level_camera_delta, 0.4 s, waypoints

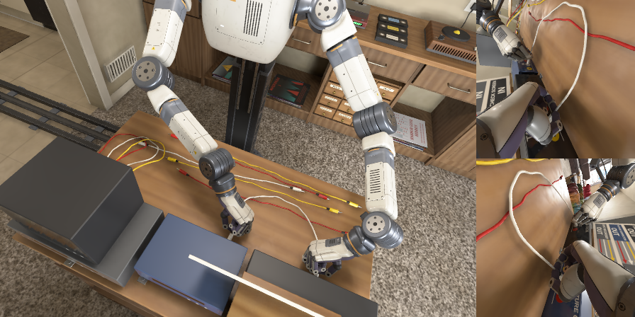R 64 751 298, -20 85 -49, 92 0 -38, 0, tips 19 39 106, 19 50 107, 7 45 63, -10 43 56, -22 42 51. L 292 750 195, -9 84 -54, 91 -14 -38, 0, tips 18 -38 106, 19 -53 108, 7 -45 63, -10 -42 56, -22 -42 51. Camera 1572, 8 79 61, 99 -10 0

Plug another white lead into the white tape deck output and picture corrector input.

R500499500500500500501t500502498i500501497m500499508r500499504l501498504 L500500499500500500501t500497498i500500498m500501507r500501506l501502504
